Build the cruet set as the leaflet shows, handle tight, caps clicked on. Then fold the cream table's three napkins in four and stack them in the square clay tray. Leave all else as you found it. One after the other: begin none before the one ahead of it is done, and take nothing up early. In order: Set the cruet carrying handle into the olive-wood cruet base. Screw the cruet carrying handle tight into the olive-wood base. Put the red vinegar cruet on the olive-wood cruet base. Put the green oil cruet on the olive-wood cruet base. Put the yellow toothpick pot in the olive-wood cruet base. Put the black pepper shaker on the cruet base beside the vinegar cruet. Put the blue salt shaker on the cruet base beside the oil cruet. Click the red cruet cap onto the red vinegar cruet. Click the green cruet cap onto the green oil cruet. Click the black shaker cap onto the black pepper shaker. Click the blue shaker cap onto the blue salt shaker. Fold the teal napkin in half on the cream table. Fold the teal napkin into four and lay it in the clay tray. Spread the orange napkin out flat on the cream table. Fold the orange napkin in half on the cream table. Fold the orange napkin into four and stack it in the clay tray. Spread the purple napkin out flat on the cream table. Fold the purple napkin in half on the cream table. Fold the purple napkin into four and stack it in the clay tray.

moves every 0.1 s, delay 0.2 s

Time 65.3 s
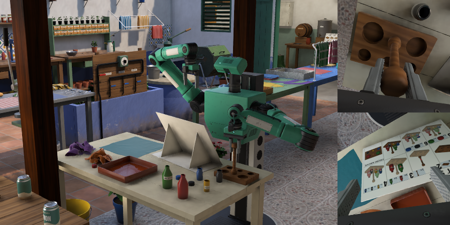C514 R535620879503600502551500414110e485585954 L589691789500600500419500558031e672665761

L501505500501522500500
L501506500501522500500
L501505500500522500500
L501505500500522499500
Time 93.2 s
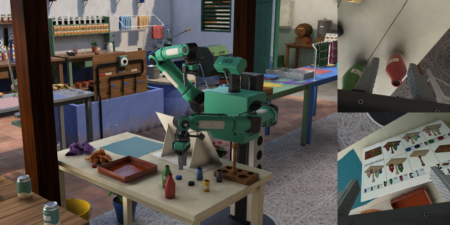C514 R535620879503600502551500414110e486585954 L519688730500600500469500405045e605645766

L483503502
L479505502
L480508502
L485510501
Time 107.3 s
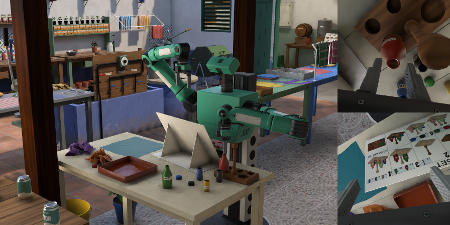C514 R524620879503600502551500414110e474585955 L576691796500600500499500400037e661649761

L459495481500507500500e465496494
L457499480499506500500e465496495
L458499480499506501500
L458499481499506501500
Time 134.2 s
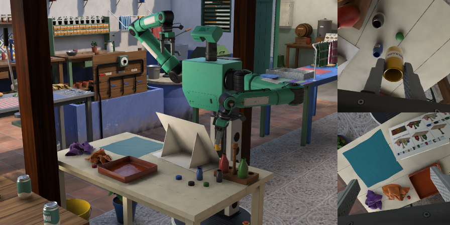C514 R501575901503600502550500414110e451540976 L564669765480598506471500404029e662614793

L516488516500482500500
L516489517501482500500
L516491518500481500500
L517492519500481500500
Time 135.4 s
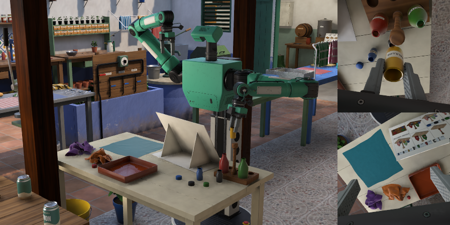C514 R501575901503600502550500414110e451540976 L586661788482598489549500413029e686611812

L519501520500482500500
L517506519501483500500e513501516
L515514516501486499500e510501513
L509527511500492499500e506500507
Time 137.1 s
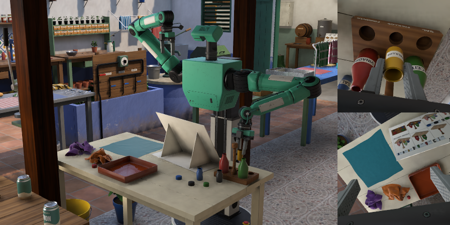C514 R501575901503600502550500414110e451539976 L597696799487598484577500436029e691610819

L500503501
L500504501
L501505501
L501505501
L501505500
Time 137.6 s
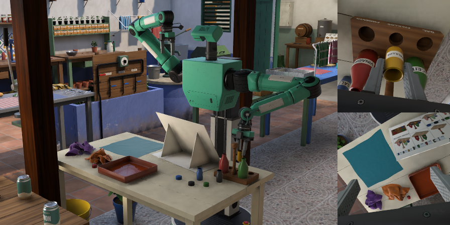C514 R501575901503600502550500414110e451539976 L597698799487598484577500436029e691610818

L500504500
L500504501
L500505501
L500505501
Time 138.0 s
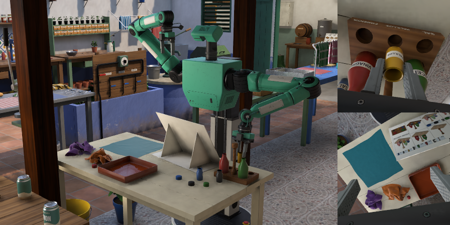C514 R501575901503600502550500414110e451539976 L598700799487598484577500436029e690611817

L500505501
L500504501
L500504501
L500505501
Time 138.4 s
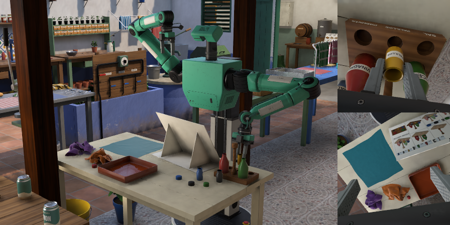C514 R501575901503600502550500414110e451539976 L598703799487598484577500436029e689611816

L501505501
L501505501
L500504501
L500504501
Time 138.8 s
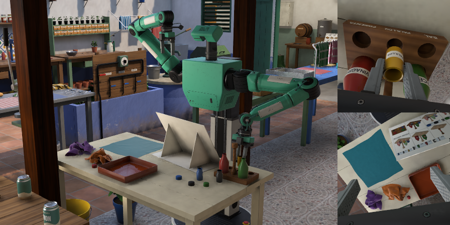C514 R501575901503600502550500414110e451539976 L598705799487598484577500436029e689611815

L500505502
L500505502
L500504501
hold
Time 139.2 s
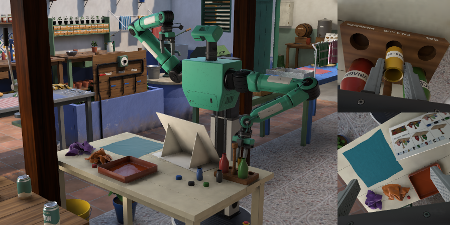C514 R501575901503600502550500414110e451539976 L598708799487598484577501436029e688612814

hold
hold
L500499502
L500501502
L500503503
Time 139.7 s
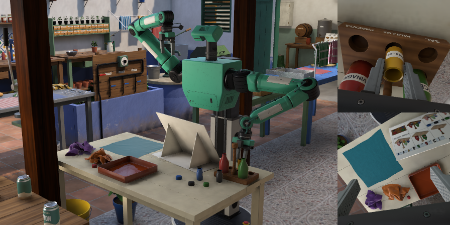C514 R501575901503600502550500414110e451539976 L598709798487598484577500436029e687612814

L500504502
L500503501
L499503501
L500503501
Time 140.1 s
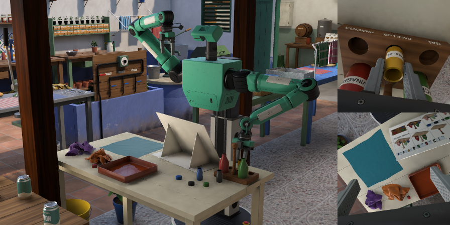C514 R501575901503600502550500414110e451539976 L598711799487598484577500436029e687612813

L500503501
L500503502
L500503502
L500504502
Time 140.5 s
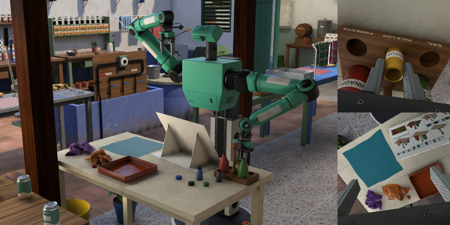C514 R501575901503600502550500414110e451539976 L598713799487598484577500436029e686613812

L500504501
L500503502
L501503502
L501504502
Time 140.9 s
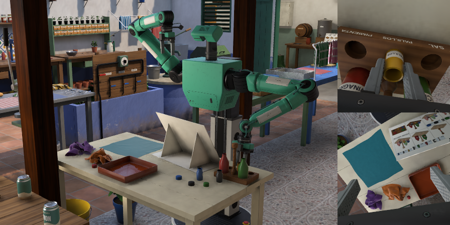C514 R501575901503600502550500414110e451539976 L597714799487598484577500436029e685613811

L501504501
L500499501500500500500
hold
hold
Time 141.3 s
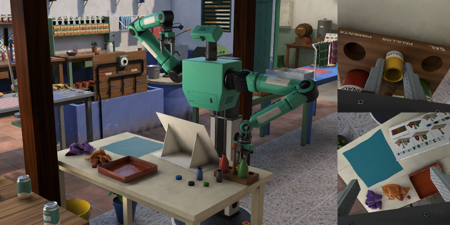C514 R501575901503600502550500414110e451539976 L598715799486598484577500436029e685613811

hold
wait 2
L500499501500500499512
hold
hold
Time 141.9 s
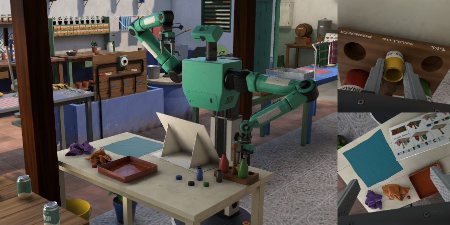C514 R501575901503600502550500414110e451539976 L598715799486598484577501436029e685613811

L500499502
hold
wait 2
L500490501
L500480501
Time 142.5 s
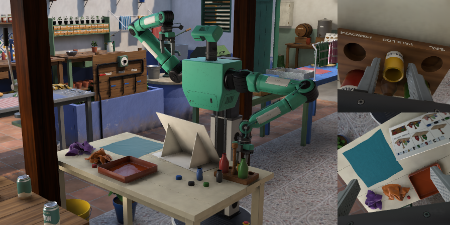C514 R501575901503600502550500414110e451539976 L598716799487598484577500436041e684614810

L500468502
L500461502
L500455501
L500453501
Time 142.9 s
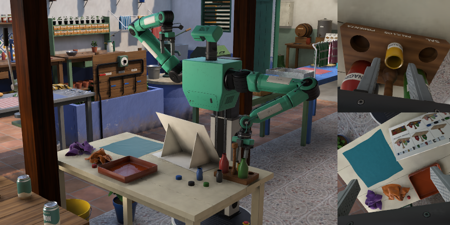C514 R501575900503600502550500414110e451539976 L598706799487598484577500436041e687612814

L500452501
L500452501
L498452500e508503510
L495455497500499500500
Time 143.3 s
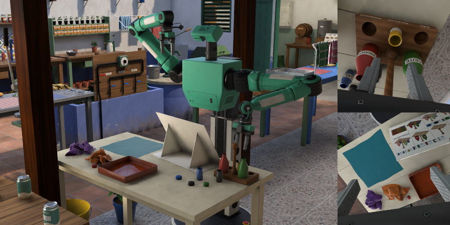C514 R501575901503600502550500414110e451539976 L598687799487598484577500436041e693609821

L490467494501494499500
L486481491503489499500
L481491487504486499500
L479496485504485498500
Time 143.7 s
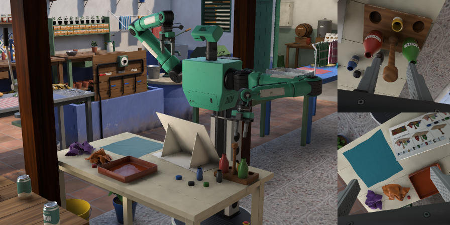C514 R501574901503600502550500414110e451539976 L595671798488598485581500441041e694610823

L478498485504485498500
L478499486504484498503
L478499486504484498500
L478499485504485499500
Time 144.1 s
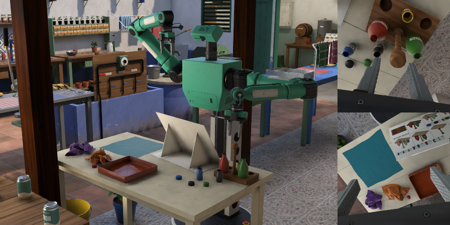C514 R501575900503600502550500414110e451539976 L587669791493599489591502460041e684611810

L477499485503485499500
L477500485503485498500
L478501486504485498500
L480503487504485499500
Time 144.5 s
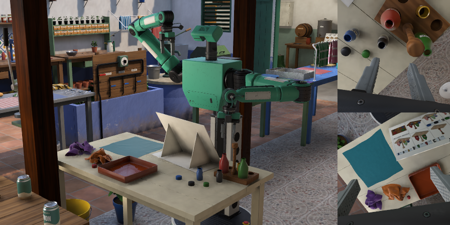C514 R501575901503600502550500414110e451539976 L577669784497600494598502481044e673613800

L483511489503487499500e480502487
L486521491502490499500e481502489
L491532495
L496541499
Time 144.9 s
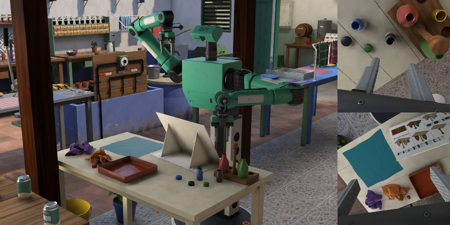C514 R501575901503600502550500414110e451539976 L569673778500600500600500501044e662615793

L500546501
L501546502
L501542502
L500537501
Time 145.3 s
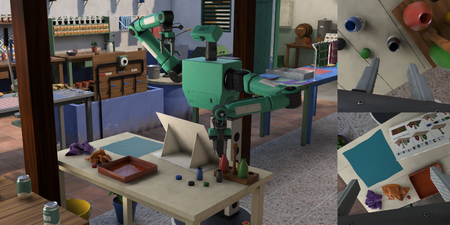C514 R501575901503600502550500414110e451539976 L567691777500600500600500504044e658618791

L500528501
L500519501
L500509502
hold
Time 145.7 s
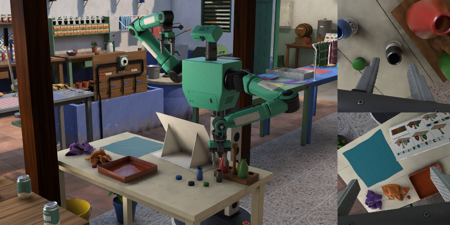C514 R501575901503600502550500414110e451539976 L567705777500600500600500504044e656623790

hold
hold
L500501501
L500504501500499500497
L501507501
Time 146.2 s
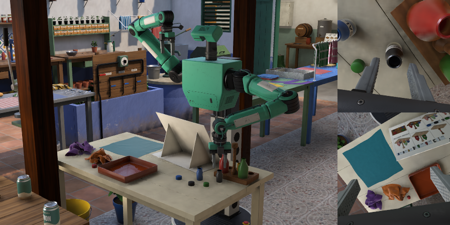C514 R501575901503600502550500414110e451539976 L567707777500600500600500504044e655624790

L501508502500500500500
L500509502
L500509501500500500497
L500507501
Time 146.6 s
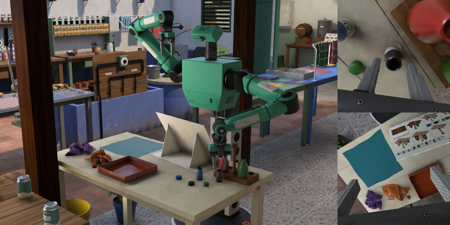C514 R501575901503600502550500414110e451539976 L568710777500600500600500504041e655625790

L500504502
hold
hold
hold
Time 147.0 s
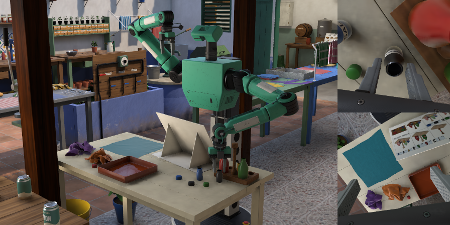C514 R501575901503600502550500414110e451539976 L567713777500600500600500504038e654626789

L500499501500500500462
hold
hold
hold
hold
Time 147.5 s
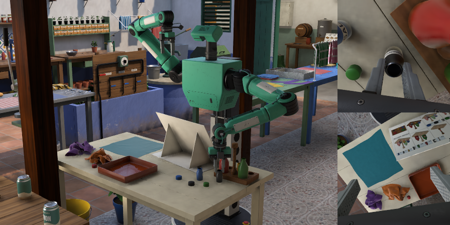C514 R501575901503600502550500414110e451539976 L567713777500600500600500504025e654626789

hold
L501491501e500494499
L500483501
L500472501
L500465502
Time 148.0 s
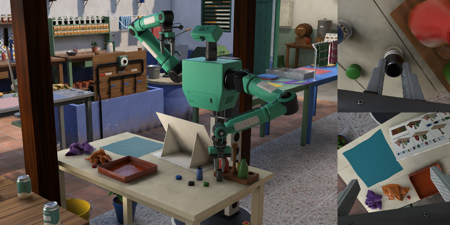C514 R501575900503600502550500414110e451539976 L568711777500600500600500504025e654625789

L500459501
L500459501
L499458501
L500458501
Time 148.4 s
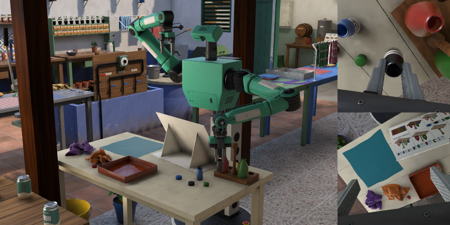C514 R501575901503600502550500414110e451539976 L568697777500600500600500504025e657621790

L502459504
L503461507500501500500
L506472512500508500500
L509485517500514500500
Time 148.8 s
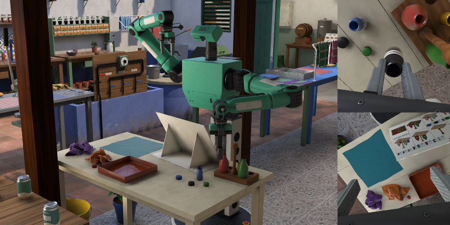C514 R501575901503600502550500414110e451539976 L568680778500600500600500504025e660617791

L511494521500517500500
L513497524500518500500
L514499526500518500500
L514499526500518500500
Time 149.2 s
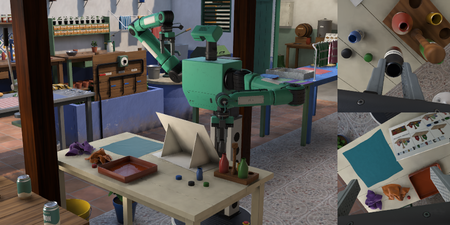C514 R501575901503600502550500414110e451539976 L572675785500600500599500484025e664615794

L513499526500518499500
L513499526500518499500
L513499526501518500500
L514499525501518500500
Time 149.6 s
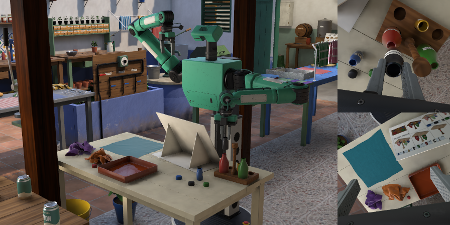C514 R501575901503600502550500414110e451539976 L577674796500600499591500459025e670615797

L513501524500518500500
L512504522500517500500
L509515518500512500500
L506526513500507500500
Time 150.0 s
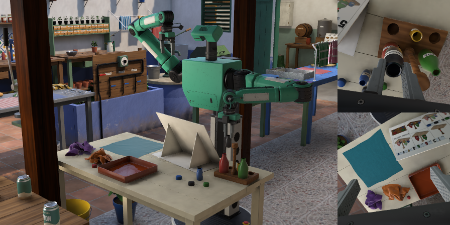C514 R501575901503600502550500414110e451539976 L583675805500600499577500437025e675614801

L503534507
L501538503
L501537501500500500500
L501532501e493505494
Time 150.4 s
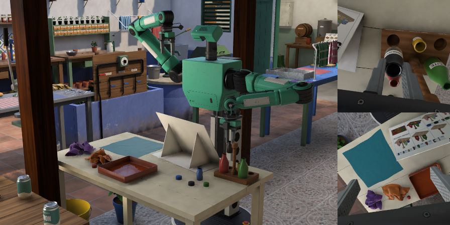C514 R501575901503600502550500414110e451539976 L585687809500600500571500430025e676615802

L500524502e492503494
L500515501
L500507502
hold
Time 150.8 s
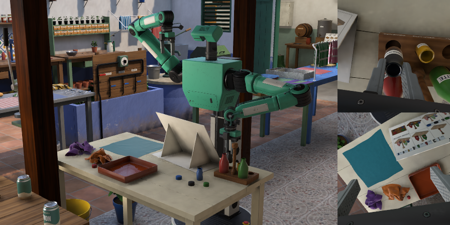C514 R501575901503600502550500414110e451539976 L585700809500600500571500430025e673617800

L500499501
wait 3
L500500501
L500502501
L500504501
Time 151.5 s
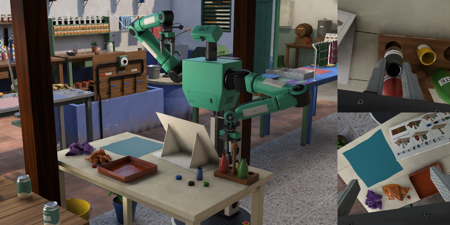C514 R501575901503600502550500414110e451539976 L585701809500600500571500430025e673618800

L500505501
L500505501
L500504501
L500504501
